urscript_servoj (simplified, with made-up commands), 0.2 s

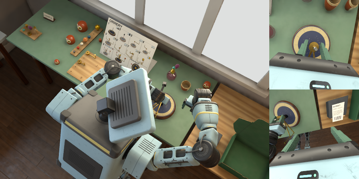R joints -2 133 31 106 127 -79 33, 447 -339 301, -1 0 -100, 0 -100 0, 110. L joints 117 -7 -102 82 -112 76 91, 515 -124 117, 45 -4 -89, -7 -100 1, 41. Torso joints 435. Base. Camera -224 -368 1635, 40 25 -88, 57 -82 2
right: servoj([-0.0428, 2.3178, 0.5412, 1.8445, 2.2115, -1.3827, 0.5776])
right: rq_move(0)
left: servoj([2.0462, -0.1187, -1.7889, 1.4363, -1.9508, 1.3287, 1.5806])
left: rq_move(161)
set_torso([0.435])
set_base([0.000, 0.000, 0.0000])

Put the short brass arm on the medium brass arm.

left: servoj([2.0703, -0.1132, -1.7658, 1.4420, -1.9285, 1.3484, 1.5678])
